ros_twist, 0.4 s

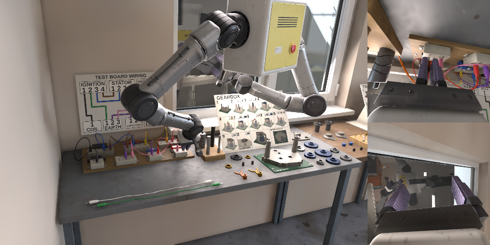R 283 -64 1185, 85 20 48, -52 38 76, 94. L 250 177 827, 50 -24 -83, 44 90 0, 9. Base. Camera -616 1081 1411, 65 -67 -35, -71 -70 3

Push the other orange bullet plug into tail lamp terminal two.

right_twist: {linear: {x: 0.000, y: 0.000, z: 0.000}, angular: {x: 0.00, y: 0.00, z: 0.00}}
right_gripper: {position: 0.094}
left_twist: {linear: {x: 0.000, y: 0.002, z: -0.012}, angular: {x: 0.00, y: 0.00, z: 0.00}}
left_gripper: {position: 0.000}
cmd_vel: {linear: {x: 0.000, y: 0.000}, angular: {z: 0.000}}
